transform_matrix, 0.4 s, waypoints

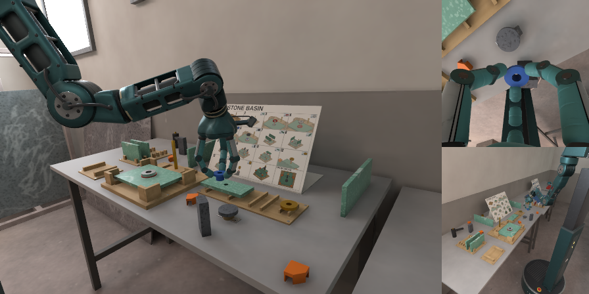R 491 -95 150, -2 0 -100, -67 -74 1, 30, tips 0 -22 152, 21 12 152, -21 12 152. Base. Camera 224 -661 383, 42 87 -26, 89 -45 -7
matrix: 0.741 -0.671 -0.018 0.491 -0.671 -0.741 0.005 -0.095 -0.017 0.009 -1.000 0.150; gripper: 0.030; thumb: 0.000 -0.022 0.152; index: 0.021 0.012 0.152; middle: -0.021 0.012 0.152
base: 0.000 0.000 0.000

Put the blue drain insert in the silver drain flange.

matrix: 0.827 -0.562 -0.010 0.460 -0.562 -0.827 0.006 0.056 -0.012 0.001 -1.000 0.146; gripper: 0.015; thumb: 0.000 -0.018 0.151; index: 0.015 0.008 0.149; middle: -0.014 0.008 0.149
